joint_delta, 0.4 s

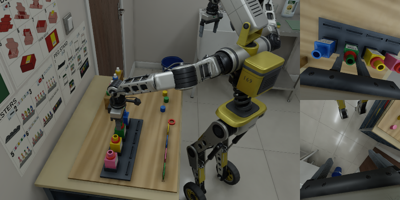R joints 132 32 -109 103 -55 87 -115, 389 -109 295, 0 0 -100, 0 100 0, 110. L joints 47 121 -78 90 113 -65 14, 159 652 110, 0 0 -100, -74 67 0, 37. Torso joints 441. Base. Camera -541 986 899, 62 -45 -64, -57 -82 2

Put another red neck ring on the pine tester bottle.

L500500500501500500500519 B500500500
